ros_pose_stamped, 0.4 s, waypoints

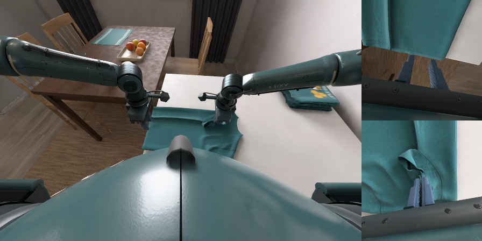R 434 -163 827, 12 -2 -99, 99 -10 12, 4. L 386 135 872, 0 0 -100, -100 9 0, 31. Base. Head 0 54. Camera 102 0 1285, 58 0 -81, 0 -100 0
right_pose: {position: {x: 0.4335, y: -0.1630, z: 0.8274}, orientation: {x: 0.739, y: 0.671, z: 0.037, w: 0.049}}
right_gripper: {position: 0.0035}
left_pose: {position: {x: 0.3857, y: 0.1345, z: 0.8725}, orientation: {x: -0.673, y: 0.739, z: 0.001, w: 0.000}}
left_gripper: {position: 0.0310}
base: {forward: 0.0000, left: 0.0000, turn_left: 0.000}
head: {pan: 0.001, tilt: 0.948}

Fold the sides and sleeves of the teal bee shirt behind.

right_pose: {position: {x: 0.4109, y: -0.1627, z: 0.8283}, orientation: {x: 0.731, y: 0.669, z: 0.087, w: 0.104}}
right_gripper: {position: 0.0057}
left_pose: {position: {x: 0.3857, y: 0.1346, z: 0.8726}, orientation: {x: -0.673, y: 0.739, z: 0.001, w: 0.000}}
